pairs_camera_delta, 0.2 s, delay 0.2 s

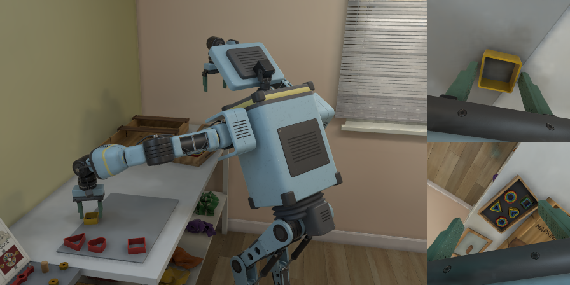R 8 -271 1981, -1 94 35, -79 21 -58, 110. L -476 281 1561, 0 94 34, -99 4 -11, 61. Base. Camera 841, 1 -94 -35

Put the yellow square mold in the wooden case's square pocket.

L: position x=+0 y=+0 z=+0 grip=-15
